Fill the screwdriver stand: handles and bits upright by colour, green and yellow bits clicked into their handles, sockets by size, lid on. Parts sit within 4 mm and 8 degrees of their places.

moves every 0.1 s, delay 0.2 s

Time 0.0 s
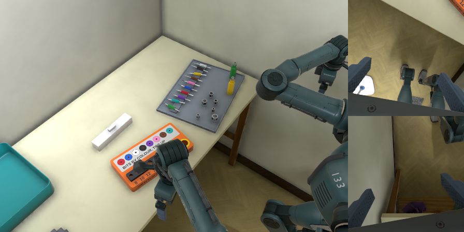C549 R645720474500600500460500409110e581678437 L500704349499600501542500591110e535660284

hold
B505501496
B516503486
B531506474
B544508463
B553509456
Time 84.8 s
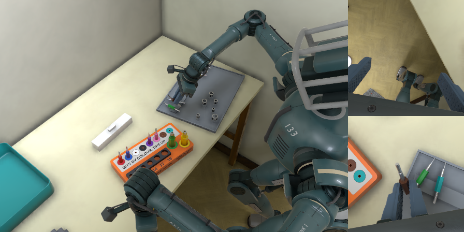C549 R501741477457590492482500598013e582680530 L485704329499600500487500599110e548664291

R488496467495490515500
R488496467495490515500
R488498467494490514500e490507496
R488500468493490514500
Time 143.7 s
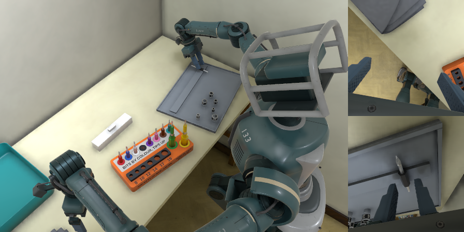C549 R534756552542587474553500585029e568688522 L443704341499600500504500600110e499664292

hold
hold
R500500500500500500472
hold
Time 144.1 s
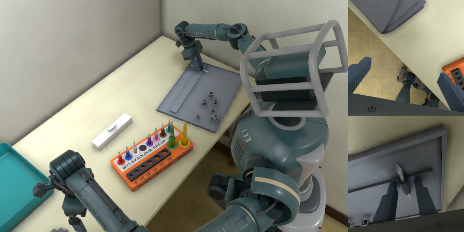C549 R534759552542587474553500585029e567690522 L443704341499600500504500600110e499664292

hold
hold
hold
hold
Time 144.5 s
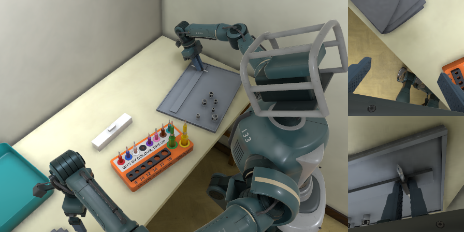C549 R534759552542587474553500585013e567690522 L443704341499600500504500600110e499664292

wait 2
R500495500
R498488499
R489480494501501502500
R479474489503501504500
R470472483505501507500
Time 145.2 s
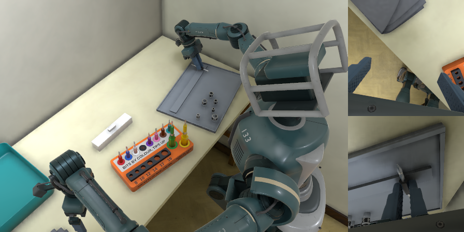C549 R534757552542587474553500585013e568689522 L443704341499600500504500600110e499664292

R464473478507501510500
R462474473507501511500
R462475470507502512500
R463477468507502512500
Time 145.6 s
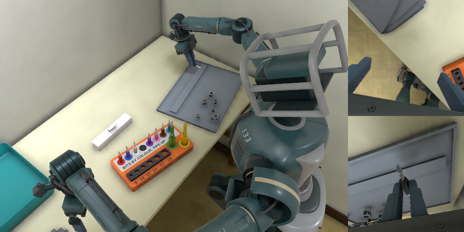C549 R522745545533592480554500584013e570682522 L443704341499600500504500600110e499664292

R465478467507502512500
R467479464508501512500
R468481463508501512500e497489498
R470482461507502511500e493486496
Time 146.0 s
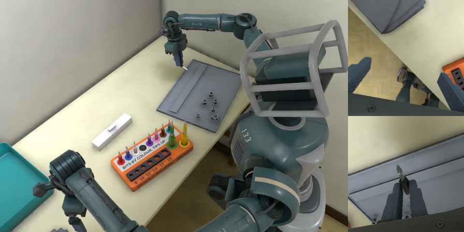C549 R506735531515598490556500583013e572678522 L443704341499600500504500600110e499664293

R471483459507502511500e491487495
R473484458508501512500
R474485456508501512500
R476487455508502511500
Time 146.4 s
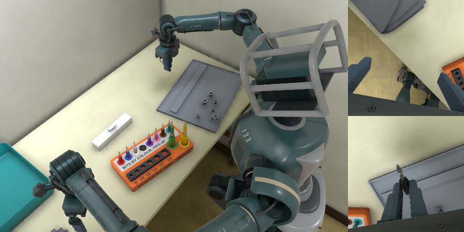C549 R493727514498600502558500581013e569673521 L443704340499600500504500600110e499664292

R478489455508502511500
R480491453508501511500
R482492452508501511500
R484494451508502511500e473485481
